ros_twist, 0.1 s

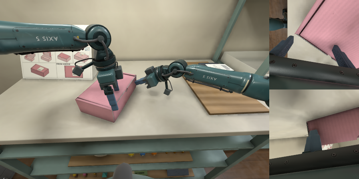R 582 -63 906, 44 69 -58, -84 54 0, 0. L 435 37 950, -7 -13 -99, 100 0 -7, 105. Base. Camera 114 -7 1236, 78 -7 -62, -8 -100 0

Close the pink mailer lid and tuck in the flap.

right_twist: {linear: {x: -0.022, y: -0.043, z: 0.031}, angular: {x: 0.00, y: 0.00, z: 0.00}}
right_gripper: {position: 0.000}
left_twist: {linear: {x: 0.009, y: 0.014, z: 0.067}, angular: {x: 0.00, y: 0.00, z: 0.00}}
left_gripper: {position: 0.105}
cmd_vel: {linear: {x: 0.000, y: 0.000}, angular: {z: 0.00}}
